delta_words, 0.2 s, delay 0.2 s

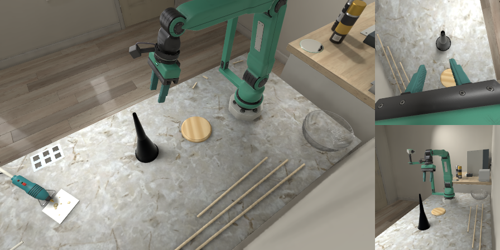R -92 494 463, -27 95 -17, -48 2 87, 52. Camera 871, 0 82 57, 100 0 0

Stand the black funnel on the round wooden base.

R left 60 down 54 near 3 tipnear 2 cw 1 tipleft 6
